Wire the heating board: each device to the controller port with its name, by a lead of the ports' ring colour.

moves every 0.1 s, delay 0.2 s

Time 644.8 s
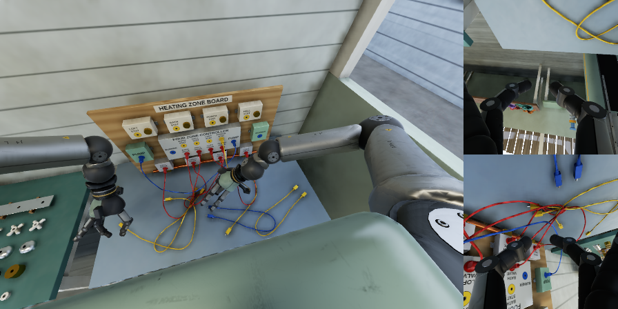C554 R482662318443581508479494403025t500478645i523603629m500521647r477603629e595579320 L398649274499581441599509511025t500522645i523398629m500479647r477399631e371541270

R492553481503482500500
R496540489502491500500e483518498
R499526495
R500511499500500500500
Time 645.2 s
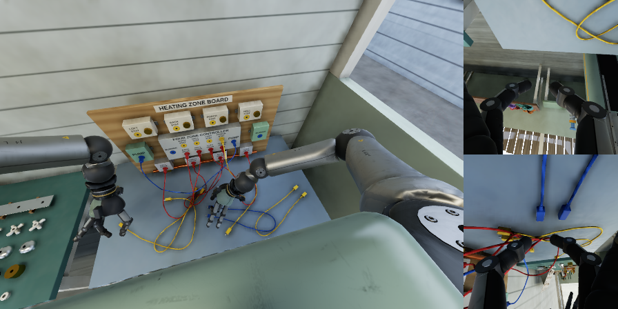C554 R478682309443582495506498400025t500478645i523603629m500521647r477603629e588588320 L398649274499581441599509511025t500522645i523398629m500479647r477399631e372541270

hold
hold
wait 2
R501503500500501500500
R502506501500502500500
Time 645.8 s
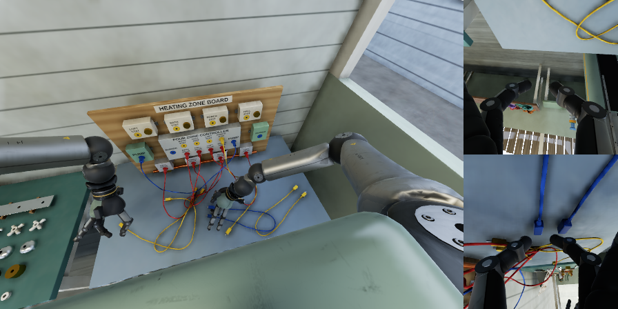C554 R478687308443582494507498400025t500478645i523603629m500521647r477603629e586591319 L398649274499581441599509511025t500522645i523398629m500479647r477399631e372541270

R502507501500503500500
R501507501
R501506500500501501500
R501504499
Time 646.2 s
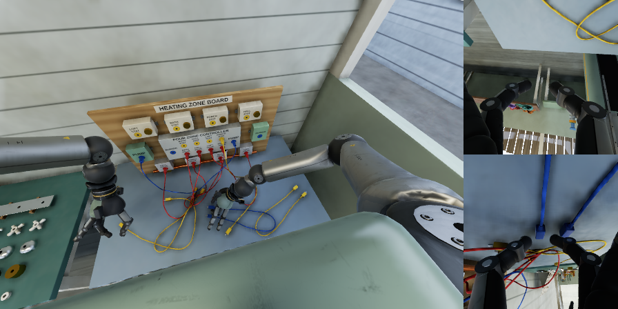C554 R478690309443582496504497400025t500478645i523603629m500521647r477603629e586593318 L398649274499581441599509511025t500522645i523398629m500479647r477399631e372541270

R501503499
R500502499
hold
hold
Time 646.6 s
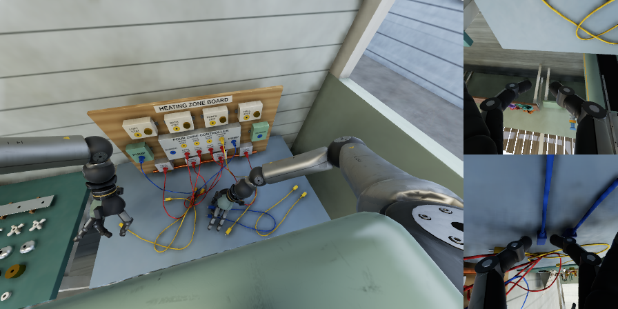C554 R478692309442582496503497400025t500478645i523603629m500521647r477603629e585594318 L398649274499581441599509511025t500522645i523398629m500479647r477399631e372541270

Rt500501500m500498500
Rt500504500m500495500
Rm500495500
Rt500504500m500495500
Rt500504500m500495500
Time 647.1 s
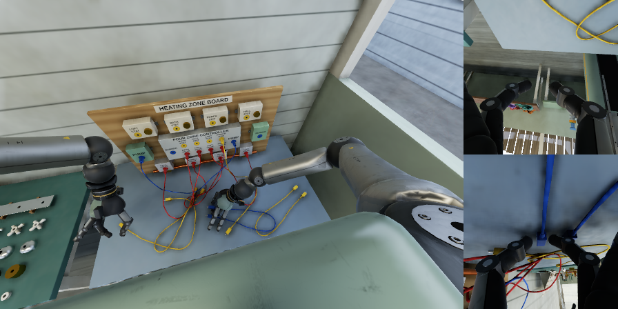C554 R478692309442582496503497400020t500480645i523603629m500518647r477603629e585594318 L398649274499581441599509511025t500522645i523398629m500479647r477399631e372541270

Rt500504500m500495500
Rt500504501m500495500
Rt500501500m500498499
Rt500514494i500498501m500476488r500497503
